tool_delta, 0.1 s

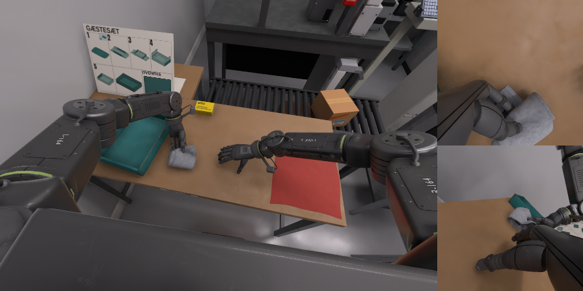R 60 657 310, -24 97 1, -97 -24 8, 65, tips 45 18 103, 18 95 102, 4 97 104, -12 102 97, -28 97 78. L -142 638 360, 18 41 -89, 8 -91 -40, 6, tips 13 -28 105, 18 -45 106, 3 -46 106, -11 -45 102, -23 -40 92. Base. Head 8 59. Camera 1473, 0 86 51, 100 0 0

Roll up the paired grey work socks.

R501500500500500500515t471471500i500495502m500493501r501489505l505493506 L499500500500500500494t500495499i500503499m501502499r501501500l500499500 B500500500
